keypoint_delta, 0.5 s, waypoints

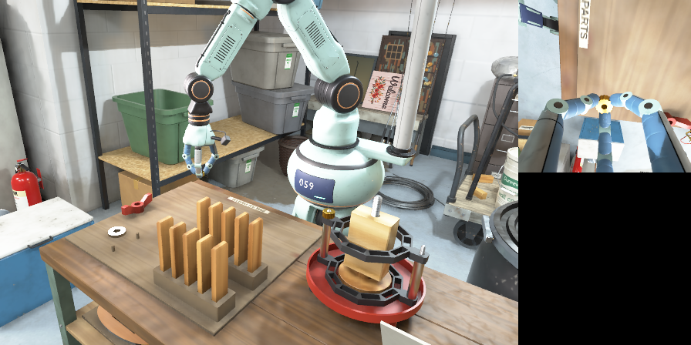R -160 454 1052, 0 100 0, -84 0 -54, 18, tips 0 -17 145, 15 9 145, -14 9 145. Base. Camera 549, 2 39 92, 100 -4 0

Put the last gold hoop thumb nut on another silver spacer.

R597456401477499502527499498t500512494i485490491m514492492 B500500500
